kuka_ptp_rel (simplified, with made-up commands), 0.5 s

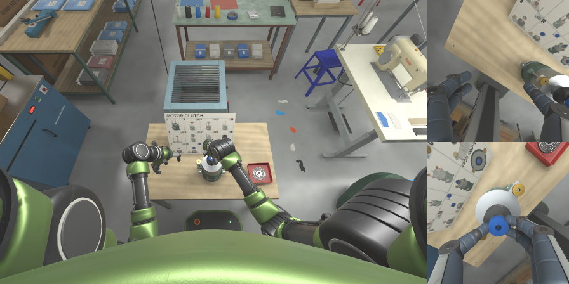R joints -32 -5 103 8 -58 168, 429 10 988, 0 0 -100, -74 -67 0, 24, tips 0 -22 145, 12 20 147, -12 18 146. L joints 13 -17 120 38 -89 112, 377 219 1026, 0 0 -100, 51 -86 0, 89, tips 0 54 145, 12 -53 146, -12 -53 146. Torso joints 839. Base. Head 0 63. Camera 95 1 1824, 45 0 -89, 0 -100 0

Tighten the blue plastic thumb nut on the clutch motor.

R: PTP_REL {A1 6.15, A2 3.61, A3 -3.51, A4 24.79, A5 -16.12, A6 -44.29}
R: GRIP(35.6)
R: SET_thumb({thumb_x 0.0, thumb_y -17.7, thumb_z 3.9})
R: SET_index({index_x 0.0, index_y 15.9, index_z 3.3})
R: SET_middle({middle_x 0.0, middle_y 15.2, middle_z 2.8})
L: GRIP(89.4)
